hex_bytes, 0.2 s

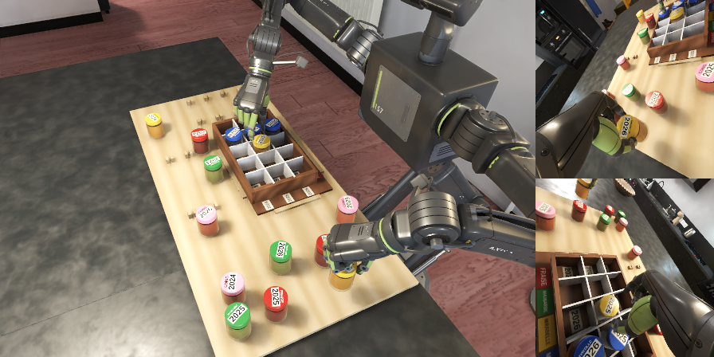R -27 638 836, 0 100 0, -38 0 -93, 35, tips 15 12 124, 15 82 125, 6 43 74, -10 40 65, -22 40 58. L 146 630 410, 0 100 0, 94 0 -35, 25, tips 15 -18 124, 15 -74 125, 6 -44 66, -10 -40 59, -21 -40 54. Base. Camera 759, 0 70 71, 100 0 0

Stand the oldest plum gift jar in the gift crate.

5E982E7D17FE7FB9389A98008008008008008008008008008008008008008008008B6788675800800800E2D8008008008008008008007FF7DC8008008007FE7FC7EF800800800
